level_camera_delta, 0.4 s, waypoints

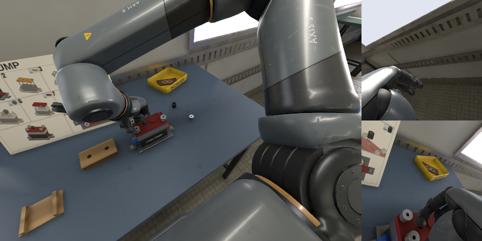R -143 331 278, 0 100 -1, 17 1 98, 16, tips 16 24 123, 26 69 125, 6 44 75, -13 41 66. L -620 274 -150, -1 100 0, 97 1 -23, 96, tips 17 13 122, 29 -106 123, 6 -107 125, -18 -107 121. Base. Camera 1284, 0 74 67, 100 0 0

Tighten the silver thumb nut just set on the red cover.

R499502503500396501500t500501500i500501500m500500500r500500499 L500500500500500500500 B500500500
